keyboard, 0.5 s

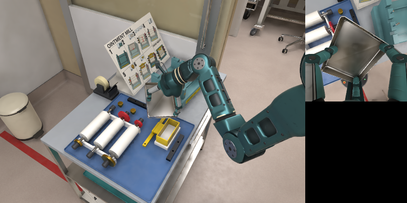R 48 625 625, -19 94 29, 98 15 15, 123, tips 0 -61 153, 63 37 153, -65 38 153. Base. Camera 825, 0 72 70, 100 0 0

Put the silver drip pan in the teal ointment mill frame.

> d1 w1 z25 B 45 -5 -12.8
